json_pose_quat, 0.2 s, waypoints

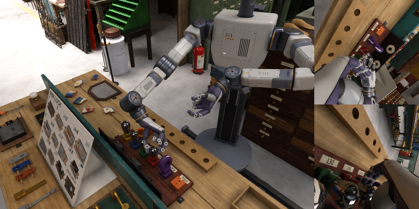R 763 -138 87, 65 30 -69, -61 75 -25, 30, tips 10 21 124, 24 66 124, 7 66 124, -10 43 56, -22 41 51. L 604 -39 243, 80 -55 25, -28 3 96, 45, tips 15 -17 124, 24 -76 125, 7 -77 126, -10 -40 66, -21 -39 59. Base. Camera 1260 206 794, -67 -42 -61, -49 87 -6
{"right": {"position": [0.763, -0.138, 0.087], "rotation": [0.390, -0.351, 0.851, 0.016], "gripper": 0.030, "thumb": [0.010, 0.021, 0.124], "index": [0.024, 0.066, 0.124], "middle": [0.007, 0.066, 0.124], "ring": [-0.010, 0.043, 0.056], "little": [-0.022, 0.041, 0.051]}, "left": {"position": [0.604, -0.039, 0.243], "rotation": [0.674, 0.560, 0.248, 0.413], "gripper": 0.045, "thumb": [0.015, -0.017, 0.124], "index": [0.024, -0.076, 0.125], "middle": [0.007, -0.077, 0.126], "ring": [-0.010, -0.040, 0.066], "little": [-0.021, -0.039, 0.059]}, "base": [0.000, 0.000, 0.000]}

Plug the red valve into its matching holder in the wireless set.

{"right": {"position": [0.764, -0.143, 0.065], "rotation": [0.381, -0.358, 0.853, 0.014], "gripper": 0.015, "thumb": [0.020, 0.066, 0.105], "index": [0.021, 0.046, 0.118], "middle": [0.006, 0.047, 0.116], "ring": [-0.010, 0.043, 0.057], "little": [-0.021, 0.041, 0.052]}, "left": {"position": [0.609, -0.040, 0.240], "rotation": [0.673, 0.562, 0.250, 0.411], "thumb": [0.015, -0.016, 0.124]}, "base": [0.000, 0.001, 0.000]}
